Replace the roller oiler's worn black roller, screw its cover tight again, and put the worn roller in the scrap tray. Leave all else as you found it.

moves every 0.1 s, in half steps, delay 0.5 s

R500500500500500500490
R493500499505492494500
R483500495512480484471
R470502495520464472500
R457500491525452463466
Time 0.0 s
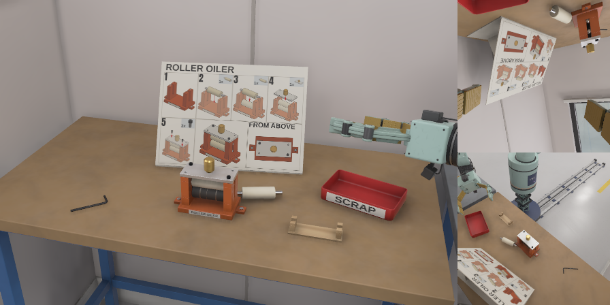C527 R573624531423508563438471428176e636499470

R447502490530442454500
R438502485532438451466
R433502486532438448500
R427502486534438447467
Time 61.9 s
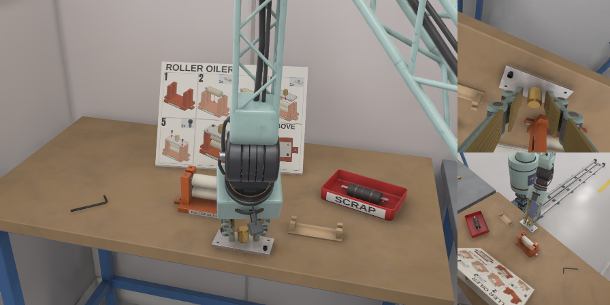C527 R510670487500584554400500499042e520482430

hold
hold
hold
hold
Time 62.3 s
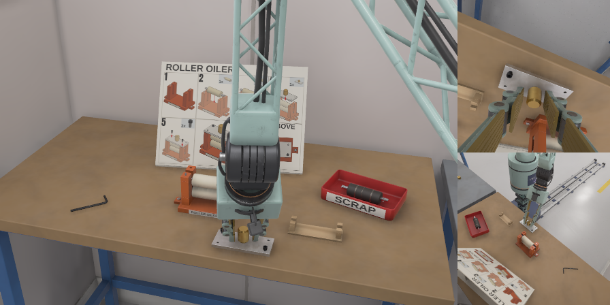C527 R510670487500584554400500499027e520481430

hold
hold
R500474500
R499448504
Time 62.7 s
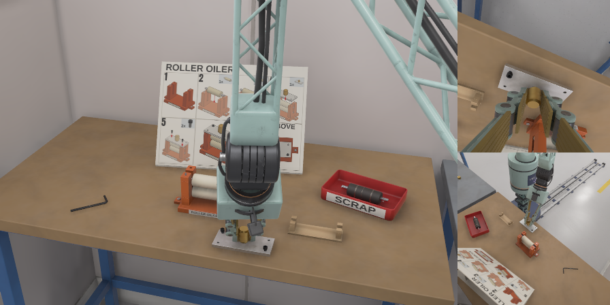C527 R510670487500584554400500499025e520481430

R493424517
R481418537
R471416557
R462420576
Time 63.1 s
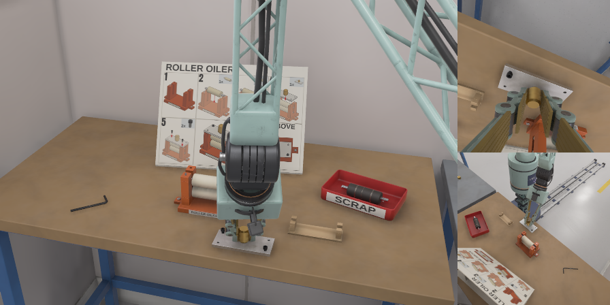C527 R510668487500584555400500499025e521480429

R453436592
R451450598
R451464598
R456478592
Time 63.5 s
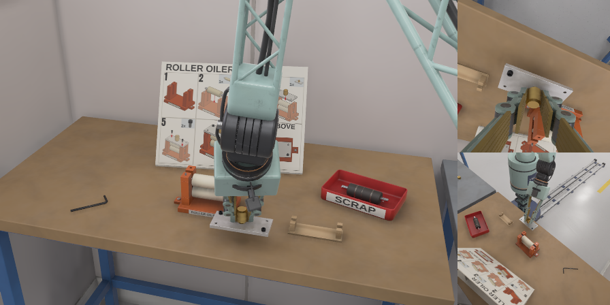C527 R508654492500584554400500499025e532468420

R465490576
R476496554
R487496526
hold
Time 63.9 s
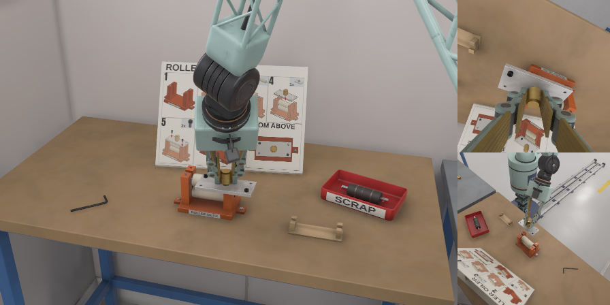C527 R496641513500585552400501500025e535468422

hold
hold
hold
hold
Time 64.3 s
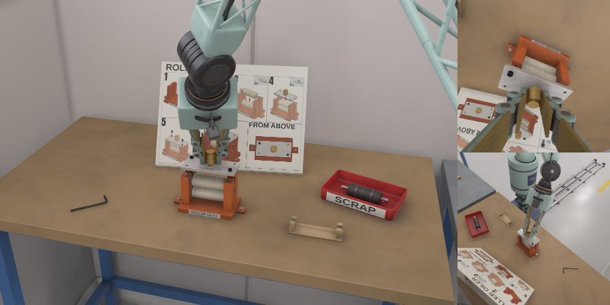C527 R490640525500585553400500499025e533472427

R501500499
hold
hold
R501500499
